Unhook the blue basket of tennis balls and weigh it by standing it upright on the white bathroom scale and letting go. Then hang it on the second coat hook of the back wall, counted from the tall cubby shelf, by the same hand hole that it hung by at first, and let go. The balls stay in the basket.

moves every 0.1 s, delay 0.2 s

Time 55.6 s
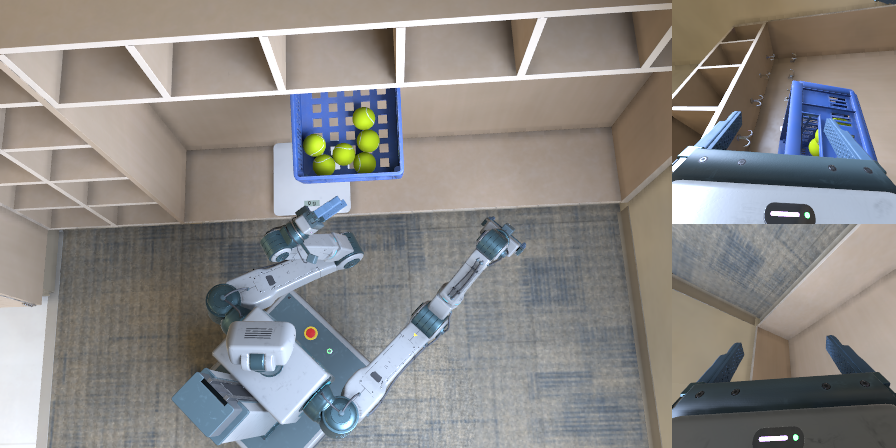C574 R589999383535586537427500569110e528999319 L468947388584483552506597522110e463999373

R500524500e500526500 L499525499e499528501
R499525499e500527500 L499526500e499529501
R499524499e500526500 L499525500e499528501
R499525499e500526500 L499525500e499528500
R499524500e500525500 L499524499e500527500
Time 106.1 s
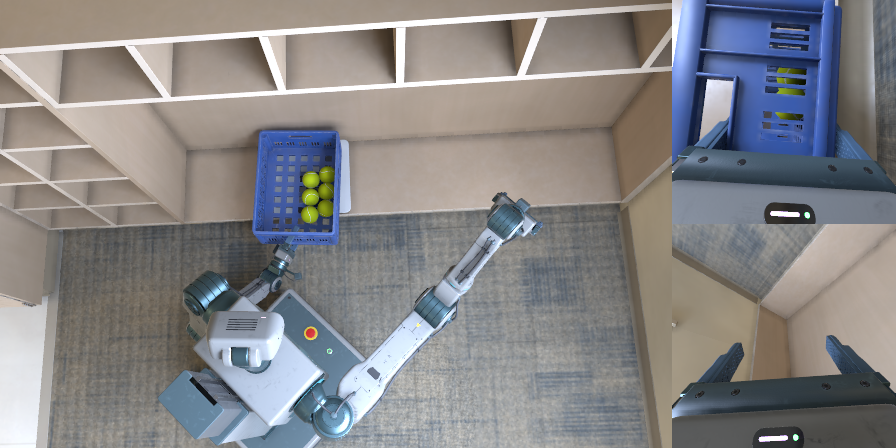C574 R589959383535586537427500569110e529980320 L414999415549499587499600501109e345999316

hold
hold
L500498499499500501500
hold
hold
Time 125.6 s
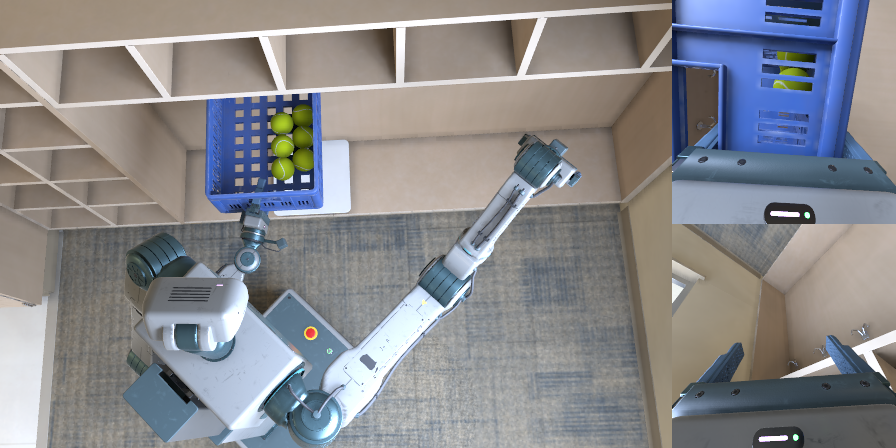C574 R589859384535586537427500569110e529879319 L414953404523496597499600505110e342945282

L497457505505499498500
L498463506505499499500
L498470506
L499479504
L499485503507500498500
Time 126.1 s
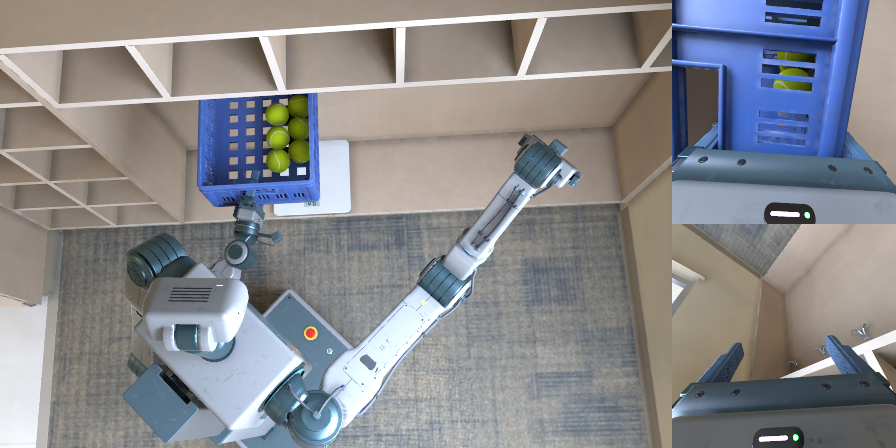C574 R589859383535586537427500569110e529879319 L413937405522498597500600502110e344946281

L500489502507500498500
hold
hold
hold
hold
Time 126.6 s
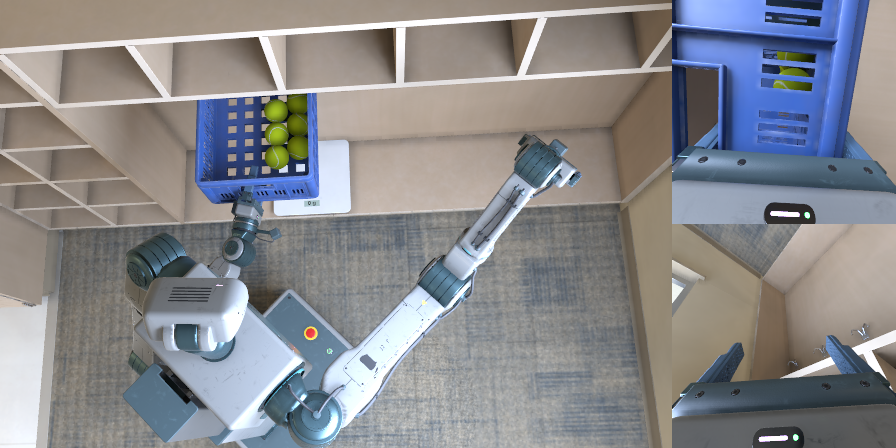C574 R589859384535586537427500569110e529879320 L413935406522499597500600501110e344946282

L500490505507500499500
L500490508506500499500
L500491512
L499494513
L499496512
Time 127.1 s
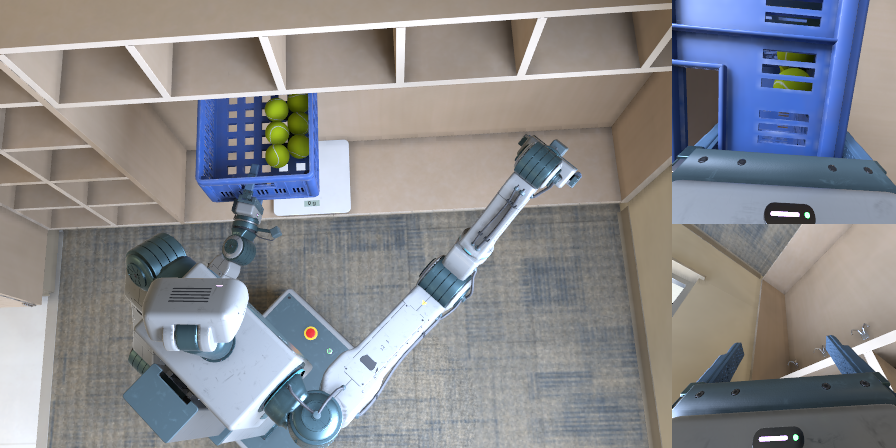C574 R589859383535586537427500569110e529879319 L413935408523500597500600500110e343947285

L499497509
L499498505
L499498503
L499498504
L499497506506500500500
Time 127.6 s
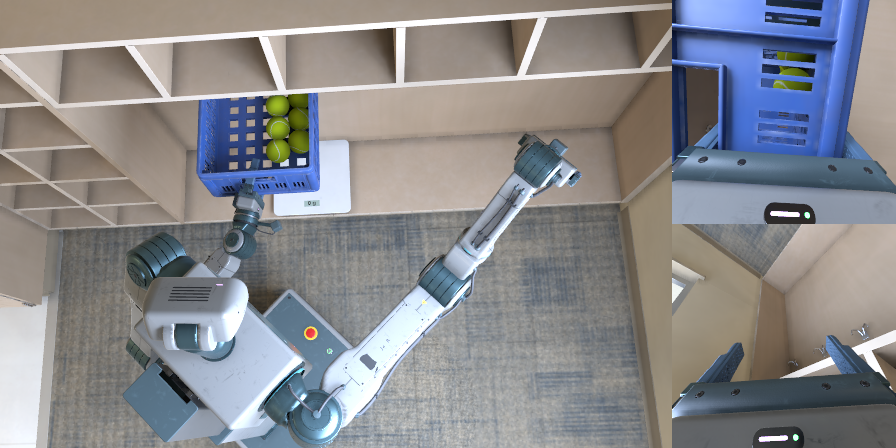C574 R589859384535586537427500569110e529879320 L413938411523500597501600500110e340949291

L499494508
L499494508
L499496508
L499499508
L499501507507500499500
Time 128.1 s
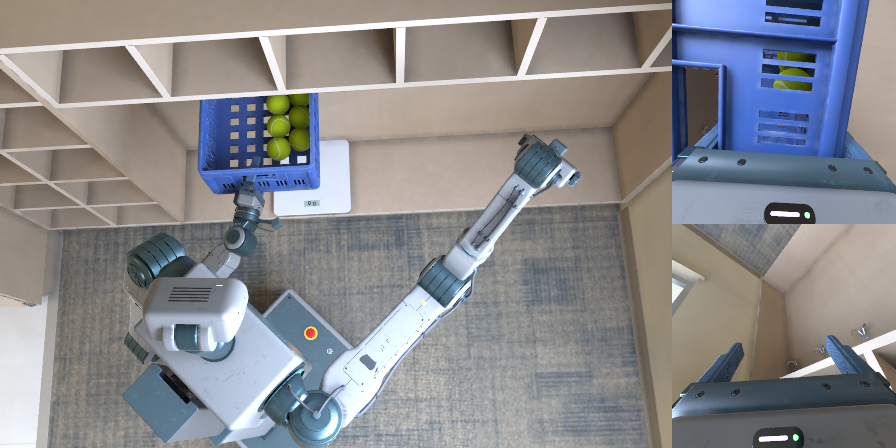C574 R589859384535586537427500569110e529879319 L413939414523500597500600500110e338950296

R499498497 L499501507509500499500
L499505508512499498500
L499511508512499500500
L499518507512500500500
L499521507513500500500
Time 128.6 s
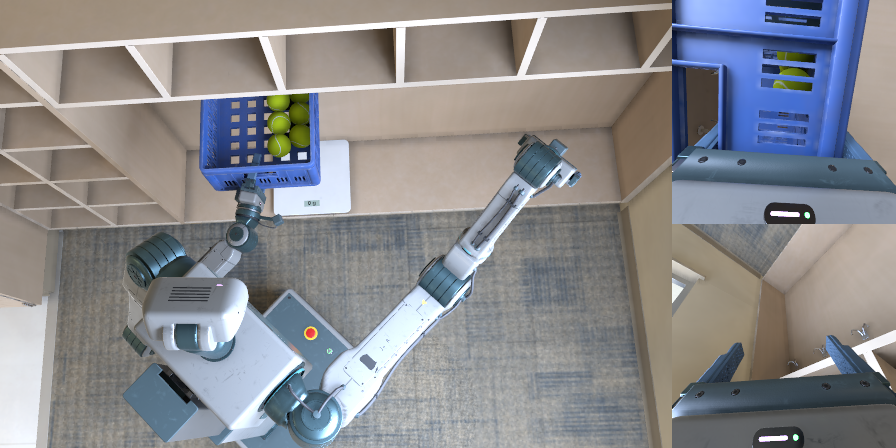C574 R588859383535586537427500569110e529879320 L413945418522496597500600504110e337951300

L500521507515500500500
L500521507514500500500
L500520507512500500500
L499517508511500500500
L498515508511499500500
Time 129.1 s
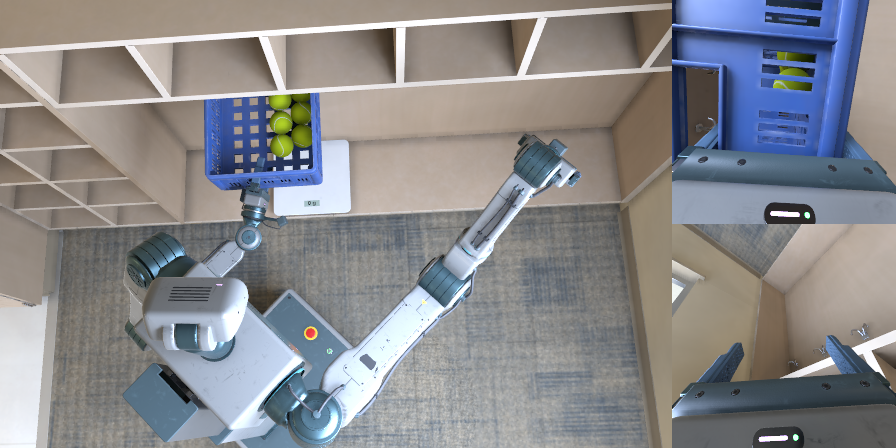C574 R589859384535586537427500569110e529879320 L413957421523486596500599515110e337952305

L498516508510499500500
L499515508509499500500
L499513506507499500500
L499507504
hold
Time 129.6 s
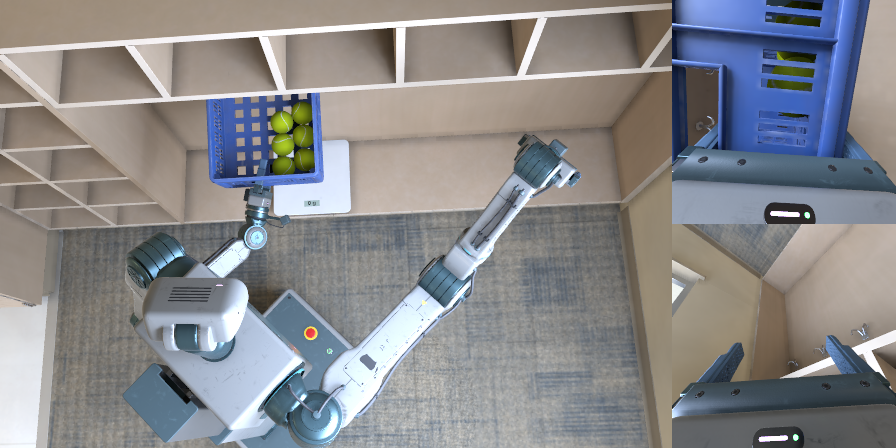C574 R588859383535586537427500569110e529879320 L413966425522476594500597525110e340955310

hold
hold
hold
L500497500496500500510
hold
hold
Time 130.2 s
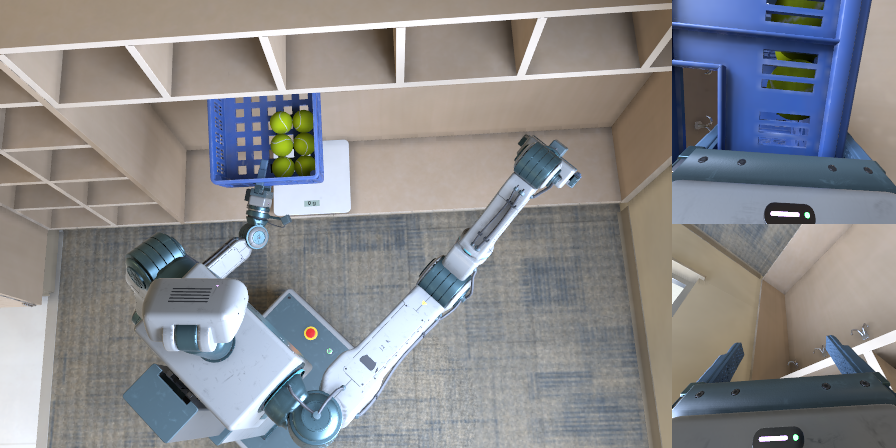C574 R589859383535586537427500569110e529879319 L413967426522477595499597524108e340955311

hold
hold
hold
hold
hold
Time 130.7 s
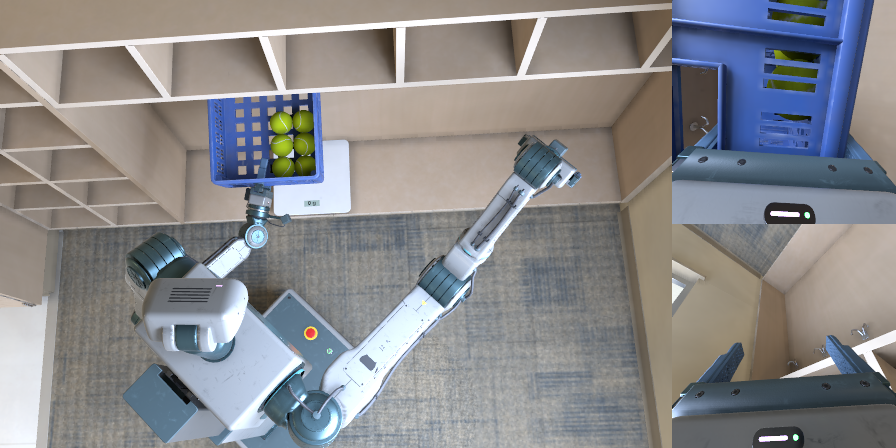C574 R589859383535586537427500569110e529879320 L413967426522479595499598522110e340955311

hold
L500501495495500500500
L500504492491500500500
L499508488486501499500
L499509484484502499500
L499507478484503499500
L499505473486503499500
L496503467491504500500
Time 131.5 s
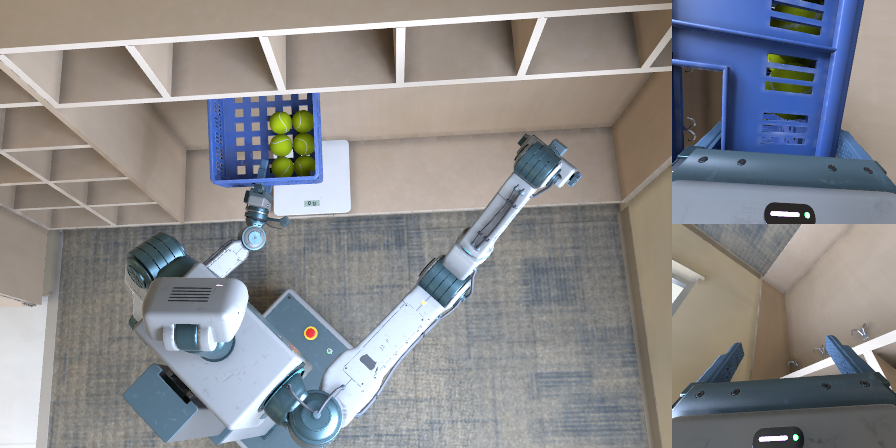C574 R589859383535586537427500569110e529879320 L413969423523493597500600507110e338953305

L493500464495505500500
L489499458499505500500
L486498455502505500500
L485498453503504500500
L486497455503504500500
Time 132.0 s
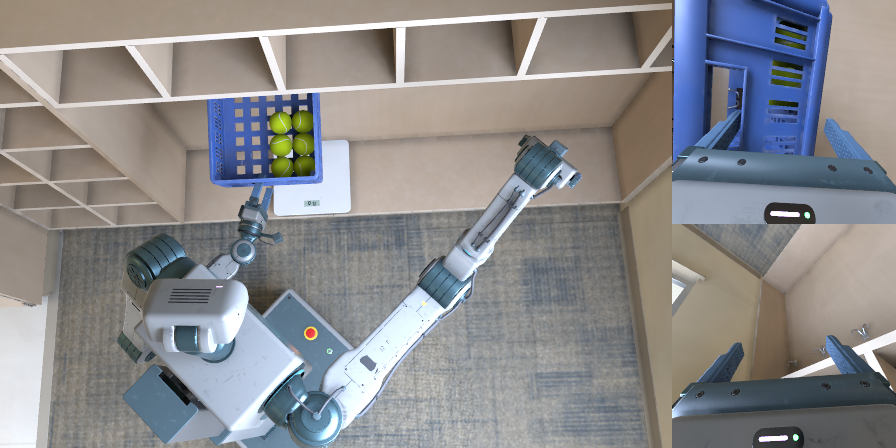C574 R589859383535586537427500569110e529879319 L410971408529503596500600497110e332945290

L488497463503504500500
L491498473
L494499484
hold
hold
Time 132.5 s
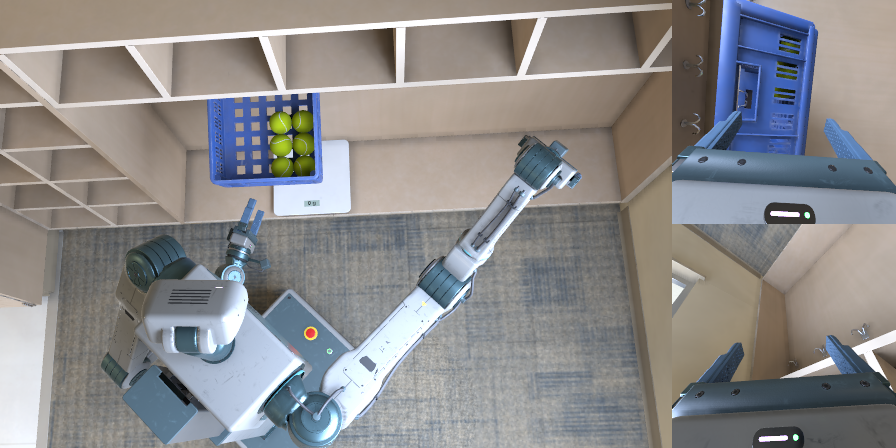C574 R589859383535586537427500569110e529879320 L404970392534500594499600500110e329937278

hold
L500499500
hold
hold
hold
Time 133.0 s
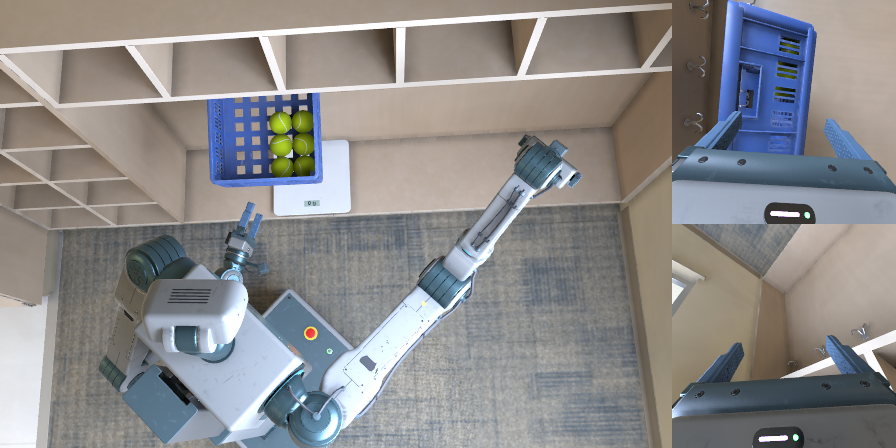C574 R589859383535586537427500569110e529879320 L404970391534500594500600501110e329937278

hold
hold
hold
hold
hold
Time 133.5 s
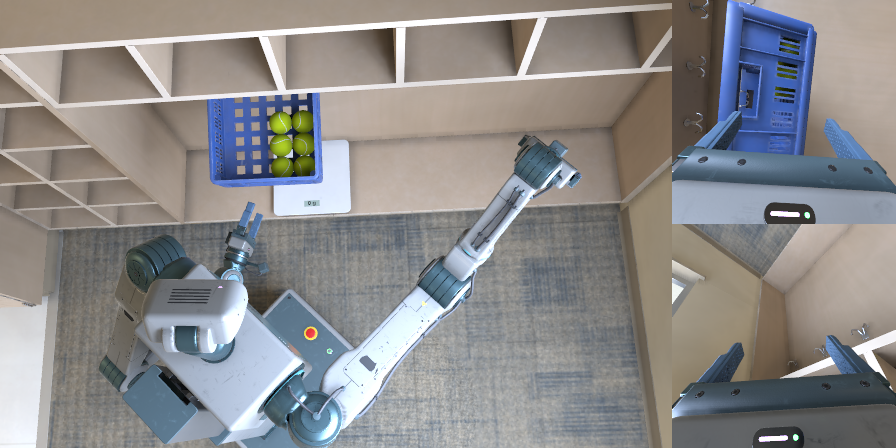C574 R589859383535586537427500569110e529879320 L404970391534500594500600500110e329937278

done
